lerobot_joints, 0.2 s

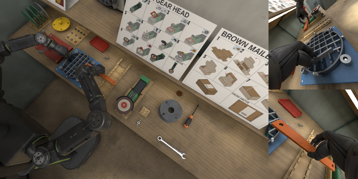R joints 109 30 -105 97 70 -70 74, 589 -78 125, -1 -2 -100, 100 -1 -1, 22, tips 12 22 104, 20 57 105, 5 58 105, -9 36 47, -18 35 43. L joints 96 57 -100 86 129 -56 -55, 556 224 79, 1 -11 -99, -32 94 -11, 0, tips 12 -34 104, 20 -44 106, 5 -45 105, -8 -36 47, -18 -35 43. Torso joints 612. Base. Camera 354 -512 1013, 29 18 -94, 57 -82 2
{"right_j1.pos": 108.7, "right_j2.pos": 29.5, "right_j3.pos": -105.4, "right_j4.pos": 97.2, "right_j5.pos": 69.6, "right_j6.pos": -69.7, "right_j7.pos": 73.6, "right_grip.pos": 28, "right_thumb_x.pos": 12.0, "right_thumb_y.pos": 22.4, "right_thumb_z.pos": 104.1, "right_index_x.pos": 19.7, "right_index_y.pos": 57.0, "right_index_z.pos": 104.9, "right_middle_x.pos": 5.0, "right_middle_y.pos": 57.6, "right_middle_z.pos": 104.9, "right_ring_x.pos": -8.9, "right_ring_y.pos": 36.2, "right_ring_z.pos": 47.3, "right_little_x.pos": -18.4, "right_little_y.pos": 35.4, "right_little_z.pos": 42.7, "left_j1.pos": 96.3, "left_j2.pos": 56.7, "left_j3.pos": -100.4, "left_j4.pos": 85.7, "left_j5.pos": 128.8, "left_j6.pos": -56.4, "left_j7.pos": -54.6, "left_grip.pos": 0, "left_thumb_x.pos": 12.1, "left_thumb_y.pos": -33.7, "left_thumb_z.pos": 103.7, "left_index_x.pos": 19.9, "left_index_y.pos": -44.0, "left_index_z.pos": 105.7, "left_middle_x.pos": 4.7, "left_middle_y.pos": -45.4, "left_middle_z.pos": 105.0, "left_ring_x.pos": -8.4, "left_ring_y.pos": -35.9, "left_ring_z.pos": 46.6, "left_little_x.pos": -18.3, "left_little_y.pos": -35.3, "left_little_z.pos": 42.6, "t1.pos": 612.0, "forward.pos": 0.0, "left.pos": 0.0, "turn_left.pos": 0.0}

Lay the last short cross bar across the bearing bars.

{"right_j1.pos": 110.0, "right_j2.pos": 23.2, "right_j3.pos": -107.1, "right_j4.pos": 95.3, "right_j5.pos": 70.7, "right_j6.pos": -69.4, "right_j7.pos": 78.1, "right_grip.pos": 9, "right_thumb_x.pos": 15.2, "right_thumb_y.pos": 48.4, "right_thumb_z.pos": 94.0, "right_index_x.pos": 17.7, "right_index_y.pos": 43.0, "right_index_z.pos": 100.8, "right_middle_x.pos": 4.6, "right_middle_y.pos": 45.5, "right_middle_z.pos": 99.9, "right_ring_x.pos": -8.6, "right_ring_y.pos": 36.0, "right_ring_z.pos": 47.2, "right_little_x.pos": -18.0, "right_little_y.pos": 35.0, "right_little_z.pos": 42.6, "left_j1.pos": 93.0, "left_j2.pos": 53.2, "left_j3.pos": -97.7, "left_j4.pos": 78.4, "left_j5.pos": 133.7, "left_j6.pos": -63.1, "left_j7.pos": -67.0, "left_grip.pos": 0, "left_thumb_x.pos": 20.2, "left_thumb_y.pos": -69.8, "left_thumb_z.pos": 80.6, "left_index_x.pos": 13.7, "left_index_y.pos": -22.1, "left_index_z.pos": 93.5, "left_middle_x.pos": 3.9, "left_middle_y.pos": -25.8, "left_middle_z.pos": 91.4, "left_ring_x.pos": -8.5, "left_ring_y.pos": -36.1, "left_ring_z.pos": 46.4, "left_little_x.pos": -18.0, "left_little_y.pos": -35.3, "left_little_z.pos": 42.6, "t1.pos": 612.6, "forward.pos": 0.0, "left.pos": -0.2, "turn_left.pos": 0.0}
